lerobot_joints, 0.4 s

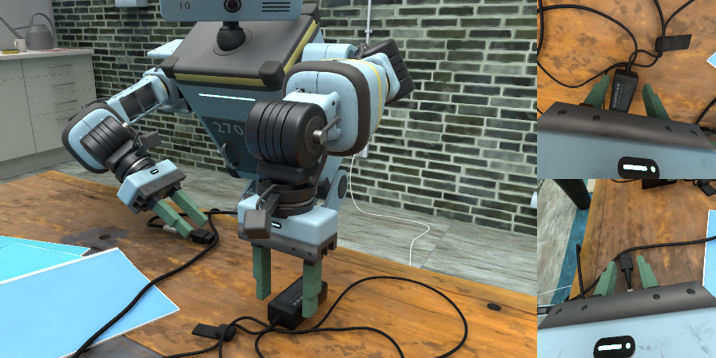R joints 112 -2 -74 63 -76 56 -45, 559 210 812, -12 79 -60, 99 14 0, 36. L joints -36 141 54 47 117 -82 -1, 665 459 812, 0 0 -100, -4 -100 0, 58. Torso joints 246. Camera 1104 726 1138, -79 -52 -32, -55 84 -1
{"right_j1.pos": 111.9, "right_j2.pos": -2.2, "right_j3.pos": -73.6, "right_j4.pos": 63.3, "right_j5.pos": -76.3, "right_j6.pos": 56.3, "right_j7.pos": -44.6, "right_grip.pos": 33, "left_j1.pos": -35.7, "left_j2.pos": 141.0, "left_j3.pos": 54.1, "left_j4.pos": 46.9, "left_j5.pos": 117.0, "left_j6.pos": -82.3, "left_j7.pos": -0.6, "left_grip.pos": 53, "t1.pos": 245.5}

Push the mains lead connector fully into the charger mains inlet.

{"right_j1.pos": 111.0, "right_j2.pos": -3.5, "right_j3.pos": -74.3, "right_j4.pos": 61.8, "right_j5.pos": -77.0, "right_j6.pos": 55.5, "right_j7.pos": -45.5, "right_grip.pos": 33, "left_j1.pos": -37.0, "left_j2.pos": 140.7, "left_j3.pos": 54.0, "left_j4.pos": 47.6, "left_j5.pos": 116.9, "left_j6.pos": -80.6, "left_j7.pos": -0.2, "left_grip.pos": 53, "t1.pos": 245.5}
